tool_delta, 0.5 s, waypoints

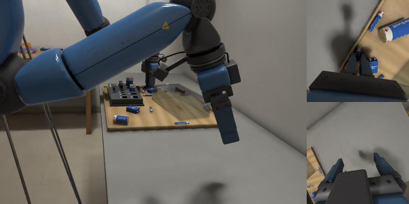R 152 183 446, 41 91 8, -7 12 -99, 94. L 3 322 1177, 0 100 0, 55 0 -83, 15. Base. Camera 1121, 2 32 95, 100 -7 0

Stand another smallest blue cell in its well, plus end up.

R500500500 L500501492501501502485 B500500500
